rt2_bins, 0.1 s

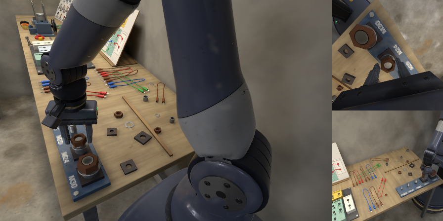R 418 131 76, 1 0 -100, 46 89 1, 47. Base. Camera 14 225 483, 55 -59 -59, -65 -75 15

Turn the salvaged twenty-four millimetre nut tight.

0 128 128 128 128 128 131 146 128 128 128
